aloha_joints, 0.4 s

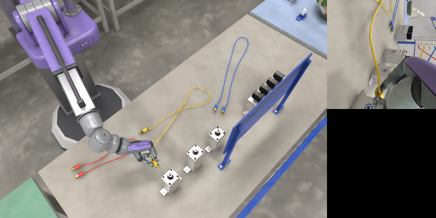R joints 9 82 169 55 -60 -139, 811 10 86, 72 3 -70, -6 100 -2, 0, tips 14 42 121, 15 66 123, 7 33 71, -8 29 64, -17 31 57. Torso joints 633. Base. Camera 1138 -147 1053, -43 30 -85, 63 78 -4
[0.165, 1.426, 0.169, 0.953, -1.040, -2.427, 0.00, 0.014, 0.042, 0.121, 0.015, 0.066, 0.123, 0.007, 0.033, 0.071, -0.008, 0.029, 0.064, -0.017, 0.031, 0.057, 0.633, 0.000, 0.000, 0.000]

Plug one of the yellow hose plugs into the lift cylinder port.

[0.168, 1.427, 0.178, 0.957, -1.063, -2.443, 0.00, 0.016, 0.053, 0.117, 0.017, 0.056, 0.121, 0.007, 0.033, 0.070, -0.008, 0.029, 0.064, -0.016, 0.031, 0.057, 0.633, 0.000, 0.000, 0.000]
